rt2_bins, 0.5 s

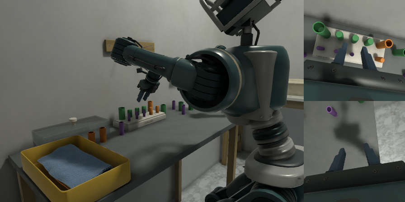R 352 -370 183, 24 0 -97, 1 -100 0, 47. L 558 -2 139, 57 0 -82, 1 -100 0, 36. Base. Camera -237 741 345, 68 -70 -20, -72 -69 -2

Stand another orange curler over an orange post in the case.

0 128 128 128 128 128 128 145 114 172 126 128 128 128 172 128 128 128
